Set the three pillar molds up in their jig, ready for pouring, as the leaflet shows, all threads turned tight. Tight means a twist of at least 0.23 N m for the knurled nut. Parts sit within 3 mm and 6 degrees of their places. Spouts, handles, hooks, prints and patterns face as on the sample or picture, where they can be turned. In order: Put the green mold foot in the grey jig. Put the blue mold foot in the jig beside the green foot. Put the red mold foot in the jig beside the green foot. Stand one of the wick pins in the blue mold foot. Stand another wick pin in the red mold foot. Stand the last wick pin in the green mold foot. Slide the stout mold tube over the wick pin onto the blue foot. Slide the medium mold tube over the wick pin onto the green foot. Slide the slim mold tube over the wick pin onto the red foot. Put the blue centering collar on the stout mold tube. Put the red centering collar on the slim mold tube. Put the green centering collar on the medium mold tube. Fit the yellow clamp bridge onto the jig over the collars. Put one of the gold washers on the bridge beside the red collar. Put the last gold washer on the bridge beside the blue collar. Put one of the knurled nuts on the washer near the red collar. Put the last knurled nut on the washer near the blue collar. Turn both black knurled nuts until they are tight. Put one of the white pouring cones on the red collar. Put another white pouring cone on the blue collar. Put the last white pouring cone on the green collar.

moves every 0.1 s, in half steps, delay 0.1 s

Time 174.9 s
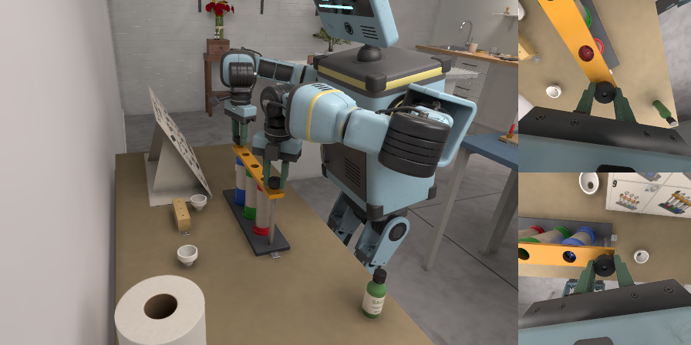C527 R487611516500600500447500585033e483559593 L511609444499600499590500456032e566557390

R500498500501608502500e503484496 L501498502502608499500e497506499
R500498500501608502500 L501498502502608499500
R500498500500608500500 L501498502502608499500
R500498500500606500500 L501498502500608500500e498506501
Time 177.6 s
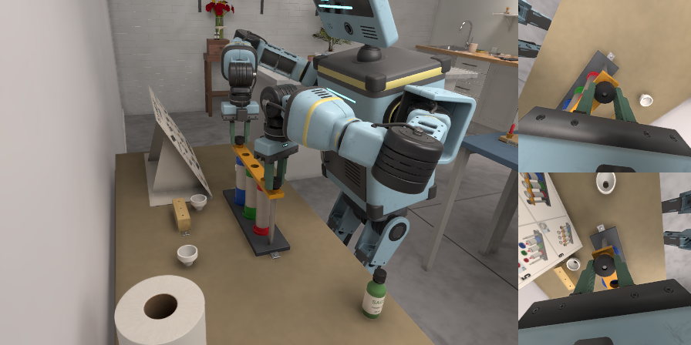C527 R487611516500600501597500524033e487544592 L511610444500600499431499428034e565564390

hold
R500500500500492500500 L500500500500494500500
R500500500500456500500 L500500500500456500500
R500500500500416500500 L500500500500414500500
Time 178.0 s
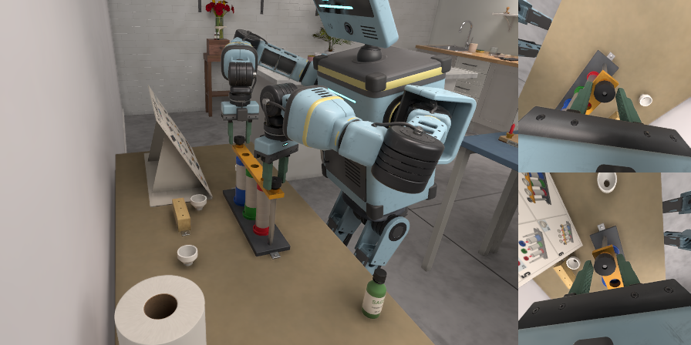C527 R487611516500600500597500526044e486544592 L511609444500600499432499427043e565564390

R501500502502398499500 L500500500500396500500
R501500502502394499500 L500500500500392500500e502490499
R500500500499394498500e496512502 L500500500500392500500
R500500500499394498500 L500500500500392500500
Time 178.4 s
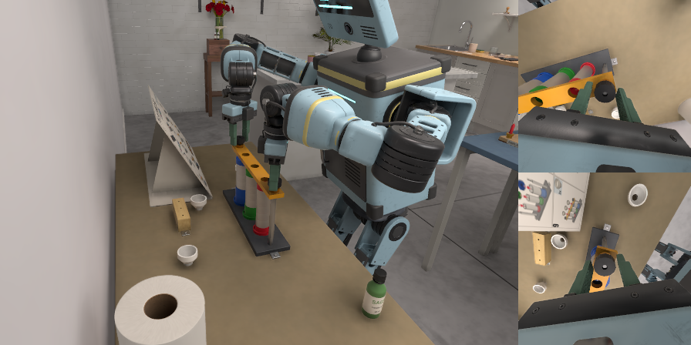C527 R487611516500600501557499582044e485548593 L511609444499600499496499400043e565563390

R500498500499394498500 L500498500500392500500
R500500500499394498500 L502500499500392500500e503490501
R500500500500394500500 L500500500500392500500
R500500500500392500500 L500500500500392500500
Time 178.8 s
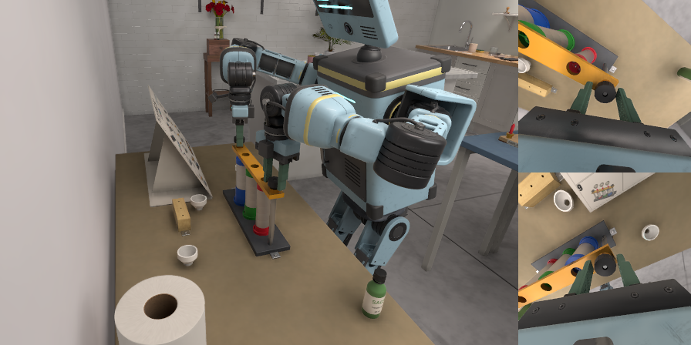C527 R487611516501600501481499598044e484551593 L511609444499600499570500428043e565561390

R500502500499392498500 L500502500499392498500e498492501
R498500501499394498500e498508501 L500500500500392500500
R501500502500394500500 L500498500500392500500
R500498500500394500500 L500498500500394500500
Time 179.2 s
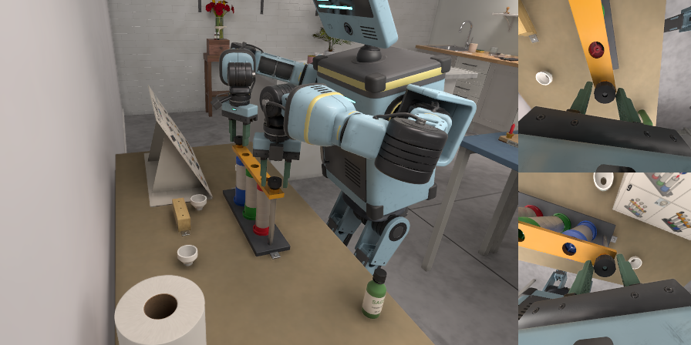C527 R487611516501600501416500554044e484554593 L511609444500600499600500502043e565559390

R500502500501394497500 L500502500500394500500
R500500500501394497500 L500502500500392500500e501488502
R500500500499394498500e498506501 L500500500500392500500
R500500500499394498500 L500498500500392500500
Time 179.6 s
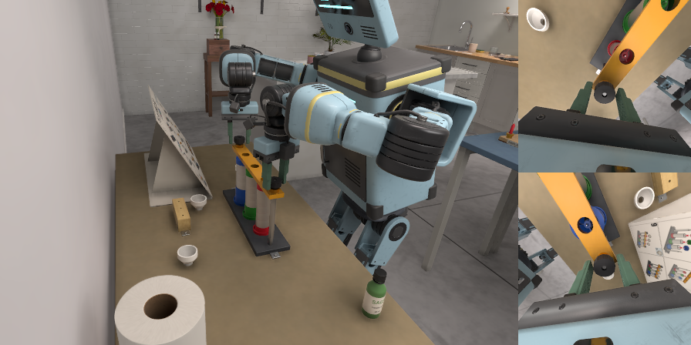C527 R487611516501600502405501468044e483557592 L511609444499600499560501580043e566557390

R500500500499394498500 L500498500500392500500
R500500500499392498500 L500500500500392500500e501490502
R500500500500394500500 L500502500500392500500
R500500500500394500500e500504500 L500500500500392500500
